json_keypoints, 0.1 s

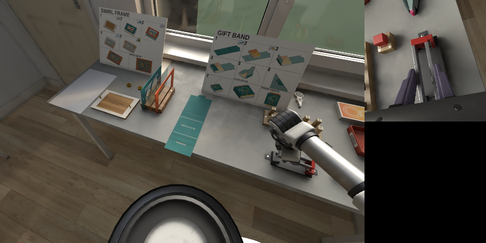R 472 -440 56, -12 -54 -83, -87 46 -17, 29. Base. Camera 245 -7 615, 61 -6 -79, -9 -100 0
{"arm": {"points": [485.8, -375.3, 155.5, 493.3, -451.6, 59.9, 450.3, -429.2, 51.4]}, "base": [0.0, 0.0, 0.000]}

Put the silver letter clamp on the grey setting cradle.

{"arm": {"points": [485.3, -375.8, 149.1, 480.0, -445.8, 51.3, 462.5, -436.7, 47.8]}, "base": [0.0, -0.2, 0.000]}
